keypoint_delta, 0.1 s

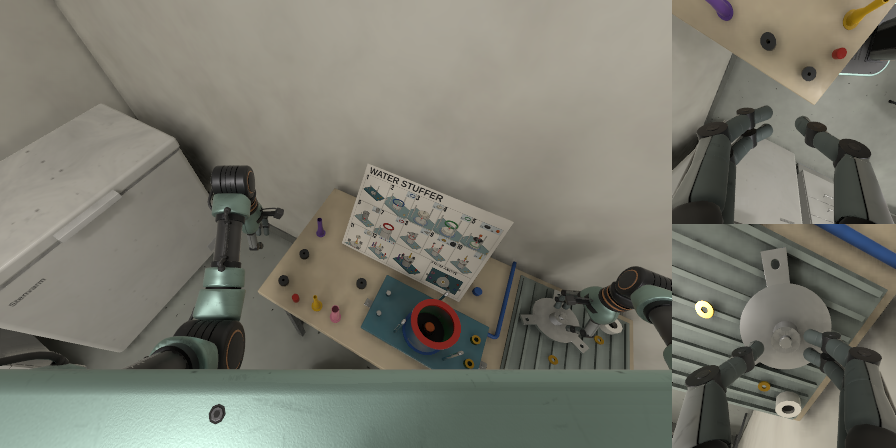R 649 785 192, 0 100 0, 9 0 100, 43, tips 0 -31 145, 12 30 146, -12 30 146. L -211 662 376, 0 100 0, -1 0 -100, 24, tips 0 21 145, 12 -20 146, -12 -20 147. Base. Head 0 57. Camera 1654, 0 84 54, 100 0 0

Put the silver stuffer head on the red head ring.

R498518500502499496502499505t500500500i500500500m500500500 L500500500500500496500500505t500499500i500500500m500500500 B500500500
